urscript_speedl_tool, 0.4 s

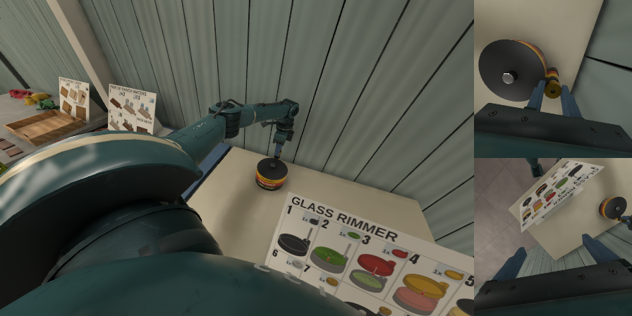R 381 79 160, 0 100 0, -65 0 76, 110. L 194 466 581, -2 100 1, 44 0 90, 31. Base. Head 50 41. Camera 1421, 0 66 75, 100 0 0

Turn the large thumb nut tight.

speedl(in_tool([0.000, 0.000, 0.000, 0.00, 0.00, 0.00]), a=5) # right
rq_move(0) # right
speedl(in_tool([0.000, -0.001, 0.001, 0.00, -0.01, 0.85]), a=5) # left
rq_move(160) # left
set_base([0.000, 0.000, 0.000])
set_head([0.00, 0.00])
